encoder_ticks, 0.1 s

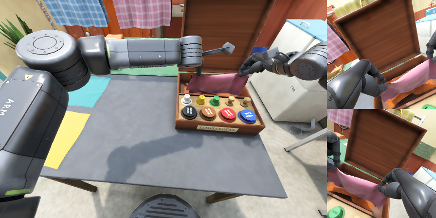R joints 94 63 -78 101 65 -49 49, 616 -276 967, 27 27 -92, 96 -1 27, 0, tips 16 52 123, 15 66 125, 7 46 64, -10 43 56, -22 42 51. L joints 110 8 -100 81 51 -59 93, 635 -102 969, 26 -28 -93, -96 1 -27, 0, tips 15 -31 125, 19 -44 123, 6 -45 63, -10 -43 56, -22 -42 51. Torso joints 203. Base. Head 5 42. Camera 144 5 1283, 64 7 -77, 9 -100 -1
3116,2770,1164,3199,2790,1491,2609,0,16,52,123,15,66,125,7,46,64,-10,43,56,-22,42,51,3304,2139,912,2974,2632,1382,3101,0,15,-31,125,19,-44,123,6,-45,63,-10,-43,56,-22,-42,51,203,0,0,2048,2104,2527

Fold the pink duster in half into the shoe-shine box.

3094,2794,1160,3237,2759,1510,2637,1,17,72,113,19,43,117,7,45,63,-10,43,56,-21,42,51,3300,2145,894,3015,2599,1372,3147,0,16,-43,122,19,-38,121,6,-45,63,-10,-43,56,-21,-41,51,203,0,0,2048,2105,2527
